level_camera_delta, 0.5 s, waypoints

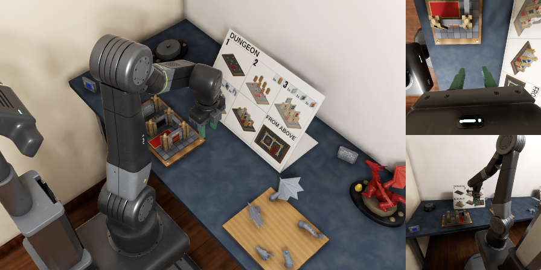R 6 1127 906, 1 100 3, 71 -3 70, 40. Base. Camera 1271, -1 79 62, 100 1 0

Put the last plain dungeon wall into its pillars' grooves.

R664490423501490497500 B500500500
